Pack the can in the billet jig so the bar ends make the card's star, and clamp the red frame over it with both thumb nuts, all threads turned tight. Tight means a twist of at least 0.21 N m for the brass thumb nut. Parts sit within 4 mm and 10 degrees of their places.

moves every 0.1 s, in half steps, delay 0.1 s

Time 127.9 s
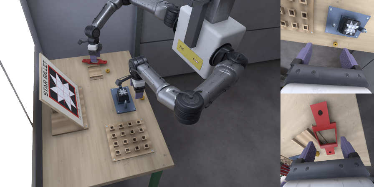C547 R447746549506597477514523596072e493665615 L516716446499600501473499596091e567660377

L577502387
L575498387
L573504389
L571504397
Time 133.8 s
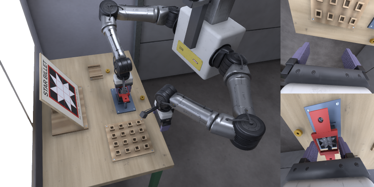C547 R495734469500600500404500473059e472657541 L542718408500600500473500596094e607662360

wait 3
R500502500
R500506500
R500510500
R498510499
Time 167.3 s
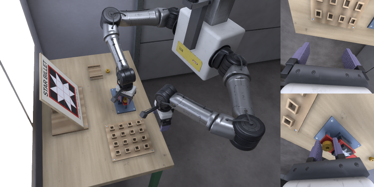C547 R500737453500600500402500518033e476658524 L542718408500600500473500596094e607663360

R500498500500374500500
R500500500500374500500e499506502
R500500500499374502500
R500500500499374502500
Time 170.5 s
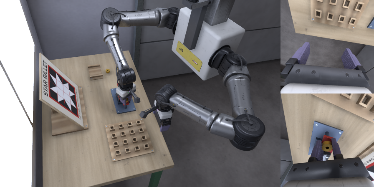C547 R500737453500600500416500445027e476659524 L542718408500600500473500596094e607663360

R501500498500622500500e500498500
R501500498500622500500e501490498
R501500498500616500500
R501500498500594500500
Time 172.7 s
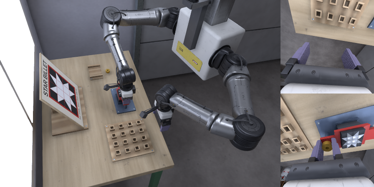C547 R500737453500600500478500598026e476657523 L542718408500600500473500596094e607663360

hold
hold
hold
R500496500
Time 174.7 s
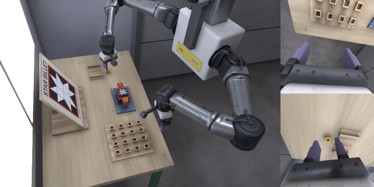C547 R471742524500600500424500435043e481662598 L542718408500600500473500596094e608663360

R496538505e497524497
hold
hold
hold
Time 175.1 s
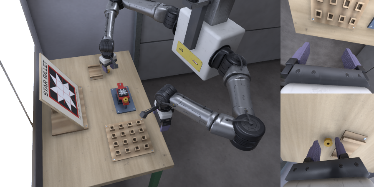C547 R470747525500600500426500433043e481665597 L542718408500600500473500596094e608663360

hold
R496504502500516500500
R492510506500534500500
R492518509500538500500
R493522508500532500500
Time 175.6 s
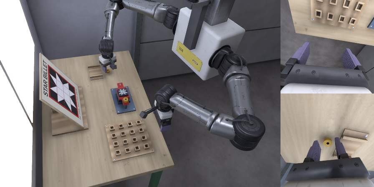C547 R469748525500600500417500445043e481666598 L542718408500600500473500596094e607663360

R497526503500518500500
R499524502499506502478
R500516500
R500506500500500500500
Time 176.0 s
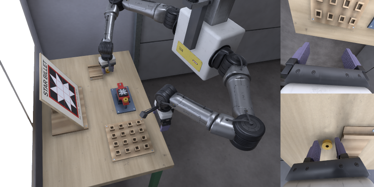C547 R469753526500600500411500454043e481668597 L542718408500600500473500596094e607663360

R500500500
hold
hold
hold
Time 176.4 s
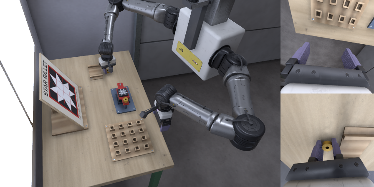C547 R469753526500600500411500454027e481668597 L542718408500600500473500596094e607663360

hold
R500476500
R503450497500494500500
R508422485500474500500e505464510
R514408472500452500500e500460494
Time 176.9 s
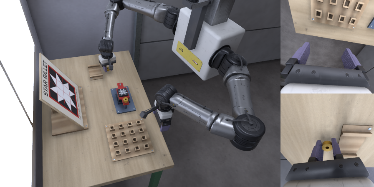C547 R470744525500600500415500448027e482665599 L542718408500600500473500596094e608663360

R521416455500424500500e492460479
R528442447501406498500e483468459
R532468443501396498500e478478449
R533480441500396500500e479482445
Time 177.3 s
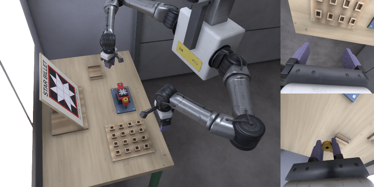C547 R475731515500600500461500408027e479658592 L542718408500600500473500596094e607663360

R532492443500396500500e479488442
R532496443500396500500e480492438
R533498441498396499500e482494439
R533500441498396499500e484494436
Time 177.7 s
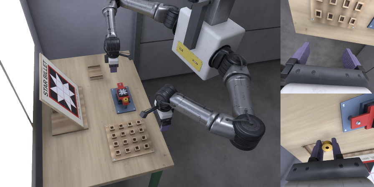C547 R481730503500600500533500406027e475656579 L542718408500600500473500596094e607663360

R532500443500396500500e486494434
R529500443500396500500e488494434
R529500443500398500500e490498438
R529502446500402500500e493500438
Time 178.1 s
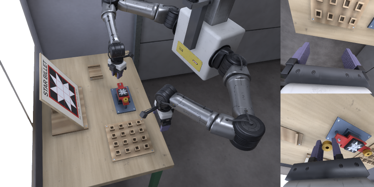C547 R487730491500600500588500453027e472655566 L542718408500600500473500596094e607663360

R524512457500424500500e494504452
R515520473498452499500e498510463
R508516488498476499500
hold
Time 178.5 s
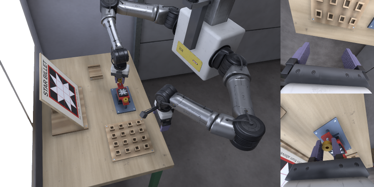C547 R491733485500600500600500490027e471656558 L542718408500600500473500596094e607663360

hold
hold
R500500500
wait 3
R500504500
R500506500
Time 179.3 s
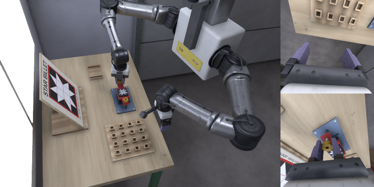C547 R491733485500600500600500492027e471656558 L542718408500600500473500596094e607663360

R500508500
R500508500
R500508500
R500508500
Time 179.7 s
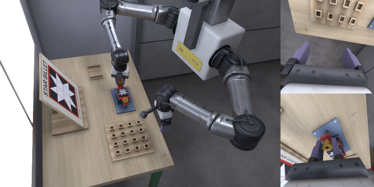C547 R491735485500600500600500492027e471657558 L542718408500600500473500596094e607663360

R500508500
R500506500
hold
hold
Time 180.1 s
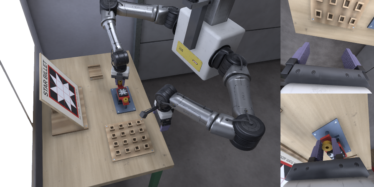C547 R491736485500600500600500492027e471658557 L542718408500600500473500596094e607663360

R500504500500546500500
R500504500500592500500
R500504500500616500500e500506500
R500504500500618500500
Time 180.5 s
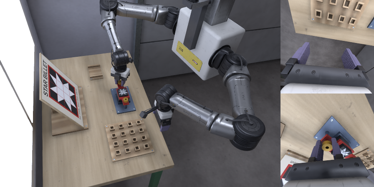C547 R491736485500600500583500444027e471659558 L542718408500600500473500596094e607663360

R501504498500618500500
R501504498500618500500e499508502
R501504498500618500500
R501504498500618500500
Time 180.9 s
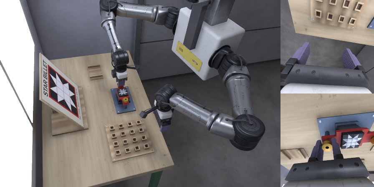C547 R491736485500600500515500401027e471660558 L542718408500600500473500596094e607663360

R501504498500620500500e500506497
R501504498500620500500
R501504498500618500500
R501504498500618500500e500510500
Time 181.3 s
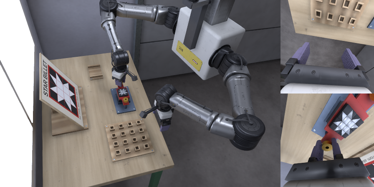C547 R491736485500600500436500423027e471662559 L542718408500600500473500596094e607663360

R501504498500618500500
R500504497500620500500
R500504497500620500500e499506502
R500504497499618502500
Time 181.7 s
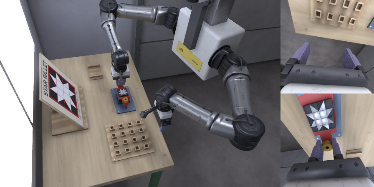C547 R491736485500600500400500496027e471663559 L542718408500600500473500596094e607663360

R500504497499618502500
R500504497498618499500e500508503
R500502497498618499500
R500502497499618502500
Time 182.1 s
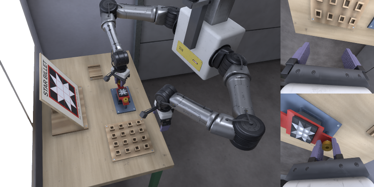C547 R491736485500600500430500571027e470664559 L542718408500600500473500596094e607663360

R500502497499618502500
R500502497500618500500e500510500
R498502499500618500500
R498502499499618502500
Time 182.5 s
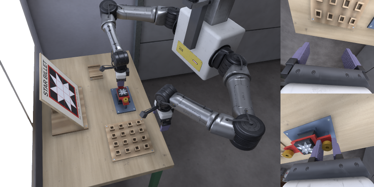C547 R491736485500600500505500600027e470666560 L542718408500600500473500596094e607663360

R498502499499618502500e499510504
R498502499500610500500
R498502499500572500500
R498502499499530502500
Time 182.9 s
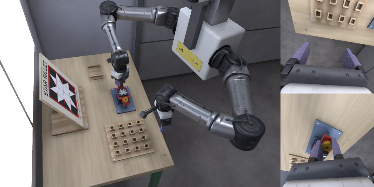C547 R491736485500600500569500572027e470668561 L542718408500600500473500596094e607663360

hold
hold
R500500500500500500500
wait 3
R500500500500500500510
R500500500500500500506
hold
hold
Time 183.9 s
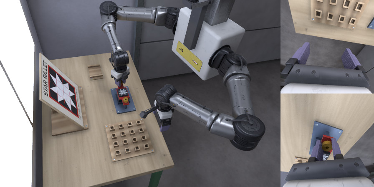C547 R491736485500600500571500570027e471668561 L542718408500600500473500596094e607663360

hold
hold
R500500500500496500500
R500502500500460500500
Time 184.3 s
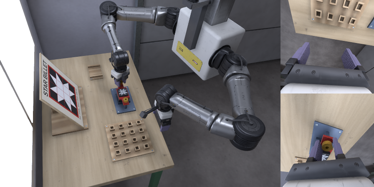C547 R491736485500600500571500570033e471668561 L542718408500600500473500596094e607663360

R498502499500414500500
R501502498500384500500e498492499
R500500500500376500500
R500500500500372500500e500484497
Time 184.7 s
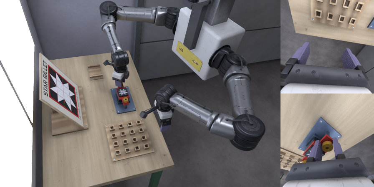C547 R491737485500600500518500598033e470667560 L542718408500600500473500596094e607663360

R500502500500372500500
R500500500500374500500
R500500500500374500500e500490500
R500500500500374500500
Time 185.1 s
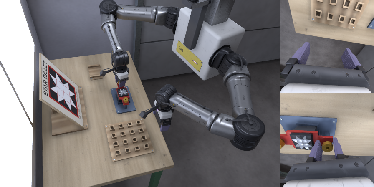C547 R491737485500600500433500575033e470665560 L542718408500600500473500596094e607663360

R500500500500374500500
R500498500502374501500e500488494
R500498500502374501500
R500500500500374500500
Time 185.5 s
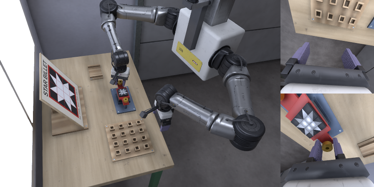C547 R491737485500600500400500506033e470664560 L542718408500600500473500596094e608663360

R500502500500374500500e500492500
R500500500500374500500
R500498500500374500500
R500500500500374500500e501492496
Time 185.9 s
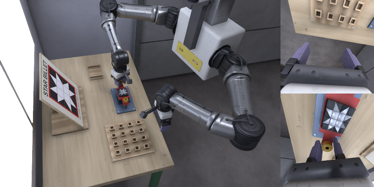C547 R491737485500600500442500419033e471662559 L542718408500600500473500596094e607663360

R500500500500374500500
R500500500502374501500
R500500500500374500500e501490493
R500500500500372500500
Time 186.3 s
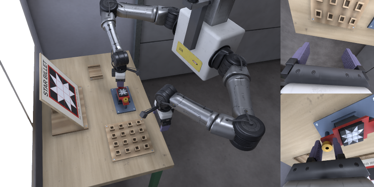C547 R491737485500600500516500401033e471661558 L542718408500600500473500596094e608663360

R500500500500374500500
R500500500500374500500e500494500
R500500500500376500488
R500498500500414500500
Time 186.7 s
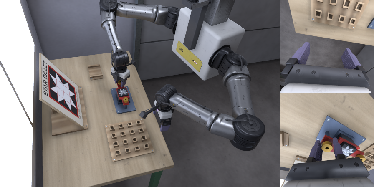C547 R491737485500600500592500461033e471659557 L542718408500600500473500596094e608663360

R500500500500462500500
hold
hold
hold
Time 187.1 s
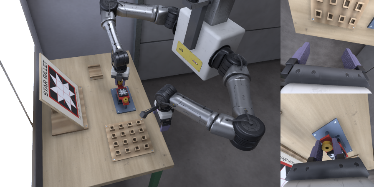C547 R491737485500600500599500488027e471659557 L542718408500600500473500596094e607663360

R500500500500504500500
R500500500500540500500e500496500
R500500500500588500500
R500500500500618500500
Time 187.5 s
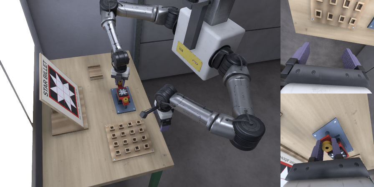C547 R491737485500600500595500470027e471659557 L542718408500600500473500596094e608663360

R500500500500626500500e499506504
R500500500500626500500
R500500500500626500500e500504500
R500500500500626500500
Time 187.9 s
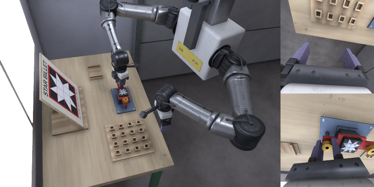C547 R491737485500600500537500407027e471661558 L542718408500600500473500596094e607663360

R500500500500628500500
R500500500500626500500e500506503
R500500500500626500500
R501500498500626500500
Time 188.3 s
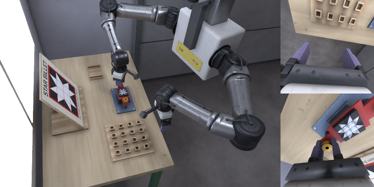C547 R491737485500600500450500413027e471662559 L542718408500600500473500596094e608663360

R501500498500626500500e499506504
R501500498500626500500
R501500498500626500500
R501500498500628500500e499504504
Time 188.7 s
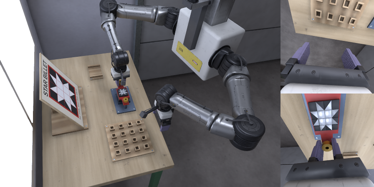C547 R491737485500600500404500474027e471663559 L542718408500600500473500596094e608663360

R500500500500626500500
R500500500500626500500
R500500500500626500500e500510503
R498500499500626500500
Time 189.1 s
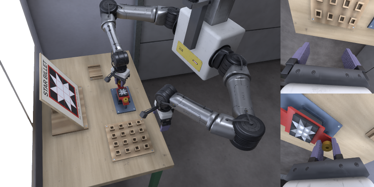C547 R491737485500600500427500568027e470666560 L542718408500600500473500596094e607663360

R498500499500626500500
R500500500500626500500e502506501
R500500500500626500500
R500500500500626500500
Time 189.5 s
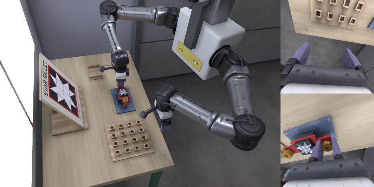C547 R491737485500600500507500600027e470667560 L542718408500600500473500596094e607663360

R500500500500624500510
R500500500500586500506e500502500
R500500500500540500500
hold
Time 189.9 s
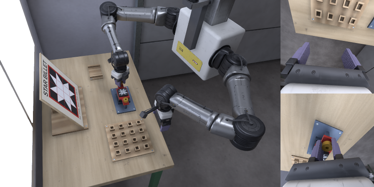C547 R491737485500600500569500573027e471669561 L542718408500600500473500596094e607663360

hold
hold
hold
hold
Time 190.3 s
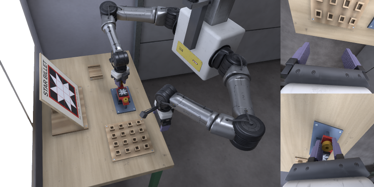C547 R491737485500600500572500570033e471669561 L542718408500600500473500596094e607663360

R500500500500496500500
R500500500500460500500
R500500500500412500500
R500500500500382500500
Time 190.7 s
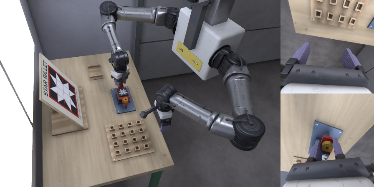C547 R491737485500600500557500582033e471668561 L542718408500600500473500596094e607663360

R500500500500374500500e498488496
R500500500500374500500
R498498499500374500500
R500500500500374500500e500488497
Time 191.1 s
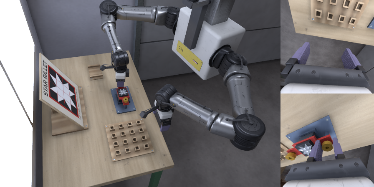C547 R491737485500600500473500596033e470667560 L542718408500600500473500596094e607663360

R500500500500374500500
R500500500500374500500
R500500500500374500500e501490493
R500500500499374502500
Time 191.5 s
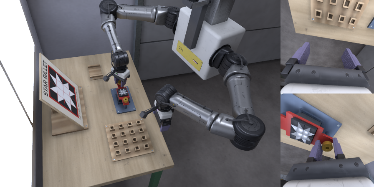C547 R491737485500600500408500539033e470664560 L542718408500600500473500596094e607663360

R500500500499372502500
R500500500500374500500e501490493
R500500500502374501500
R500498500500374500500
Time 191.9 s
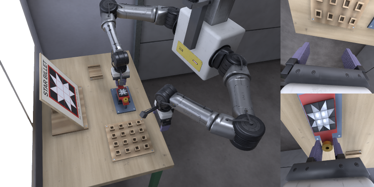C547 R491737485500600500412500452033e471662559 L542718408500600500473500596094e607663360

R500500500500374500500e500492500
R500500500500374500500
R500500500500374500500
R500500500500374500500e501490496
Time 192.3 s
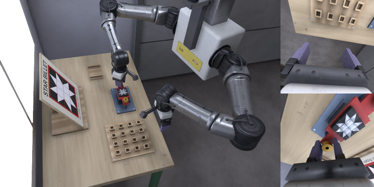C547 R491737485500600500483500401033e471661558 L542718408500600500473500596094e607663360

R500500500500374500500
R500500500500374500500
R500500500500374500500e500492497
R500500500500374500500
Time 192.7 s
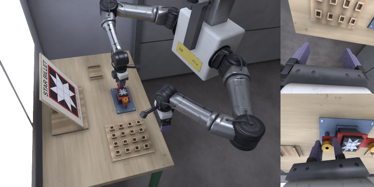C547 R491737485500600500567500425033e471660558 L542718408500600500473500596094e608663360

R498498499499378502489
R500500500500414500500
R500500500500462500500
R500500500
